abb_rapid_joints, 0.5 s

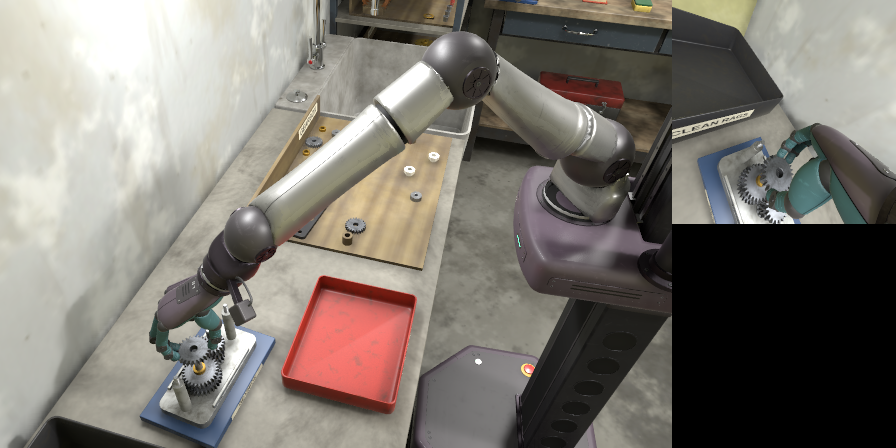R joints -28 57 8 63 -26 23 26, 662 388 992, 1 1 -100, 91 42 1, 42, tips 15 16 124, 23 73 125, 6 73 126, -10 43 56, -22 42 51. Torso joints 772. Base. Camera 357 810 1697, 13 -72 -68, -98 -20 1
MoveAbsJ [-28.5,57.3,8.2,63.4,-26.2,23.4,26.3], vmax, fine, tool0;
g_MoveTo 41.8;
Set_thumb [15.4,16.2,124.4];
Set_index [23.4,73.4,125.2];
Set_middle [6.4,72.7,125.5];
Set_ring [-10.4,42.6,55.7];
Set_little [-22.1,42.0,50.7];
Set_torso [771.5];
Set_base [0.0,0.0,0.0];

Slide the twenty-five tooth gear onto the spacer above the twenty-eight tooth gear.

MoveAbsJ [-29.5,60.7,6.2,63.4,-26.5,19.9,27.8], vmax, fine, tool0;
g_MoveTo 27.0;
Set_thumb [16.2,32.6,121.8];
Set_index [22.5,64.8,123.4];
Set_middle [6.2,64.8,123.1];
Set_ring [-10.2,42.4,55.6];
Set_little [-21.6,42.0,50.6];
Set_base [-0.2,0.0,0.0];
